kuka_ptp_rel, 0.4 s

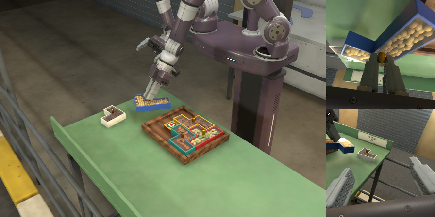R joints 85 47 43 111 -102 -81 135, 289 -328 157, 94 32 -7, 32 -85 41, 94. L joints -41 37 26 98 63 -21 -31, 471 -74 107, 57 -7 -82, 11 99 0, 14. Torso joints 780. Base. Camera 1138 909 818, -50 -67 -55, -79 62 -3

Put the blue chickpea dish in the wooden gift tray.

R: PTP_REL {A1 0.02, A2 0.06, A3 -0.06, A4 -0.09, A5 -0.03, A6 -0.02, A7 0.12}
L: PTP_REL {A1 11.81, A2 -13.72, A3 20.51, A4 -8.03, A5 -57.72, A6 6.25, A7 29.45}
L: GRIP(0.0)
